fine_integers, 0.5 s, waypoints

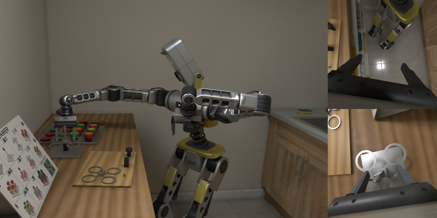R 598 -392 72, 25 35 -90, 80 -60 -1, 74. L 329 199 205, -35 -24 -91, -58 82 0, 110. Base. Camera 1274 923 607, -71 -66 -24, -68 73 4
59768,-39241,7202,-25812,-12816,-5715,7432,32862,19890,20454,8242,-25908,1825,11000,0,0,0

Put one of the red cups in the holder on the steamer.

53280,-43341,9718,-26092,-12177,-5995,7432,32862,19889,20459,8241,-25910,1826,11000,-1,1,-3
